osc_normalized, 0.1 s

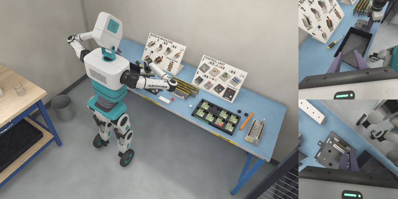R 353 -169 60, 0 0 -100, -52 86 0, 8. L 366 159 251, 33 -47 -82, -82 -57 0, 48. Base. Camera -896 -994 1505, 57 36 -74, 57 -82 4

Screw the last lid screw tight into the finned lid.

[0.000, 0.011, 0.000, -0.001, -0.002, -0.331, 1.00, 0.000, 0.000, 0.000, 0.000, 0.000, 0.000, 0.25, 0.000, 0.000, 0.000]
